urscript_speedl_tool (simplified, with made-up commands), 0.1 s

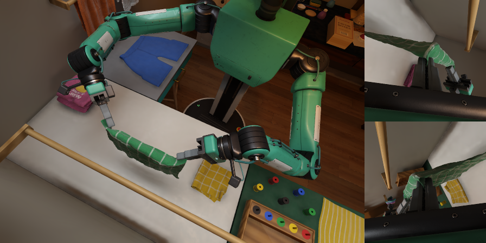R -181 541 288, 39 52 -76, -25 86 46, 2. L 47 543 184, -85 52 -3, -52 -85 -3, 2. Base. Camera 1664, 8 87 49, 100 -9 0

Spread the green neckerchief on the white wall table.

right: speedl(in_tool([0.055, -0.038, 0.076, 0.00, 0.00, 0.00]), a=5)
right: rq_move(246)
left: speedl(in_tool([0.110, 0.007, 0.015, 0.00, 0.00, 0.00]), a=5)
left: rq_move(246)
set_base([0.000, 0.000, 0.00])
